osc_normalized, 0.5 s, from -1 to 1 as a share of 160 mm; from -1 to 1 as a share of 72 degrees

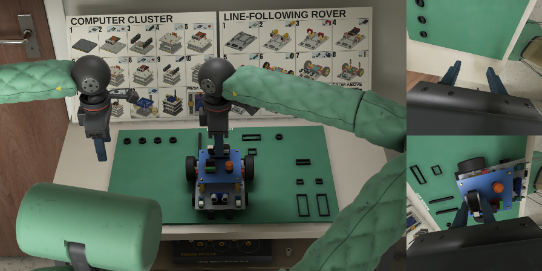R 680 -76 109, 0 0 -100, -98 -19 0, 29. L 590 186 149, 0 0 -100, -98 -20 0, 60. Camera -556 -355 1190, 75 19 -64, 21 -98 -4

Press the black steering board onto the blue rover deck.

[0.001, 0.001, -0.081, 0.000, 0.001, -0.006, 1.00, -0.001, 0.002, 0.000, 0.000, 0.000, 0.000, -0.08]
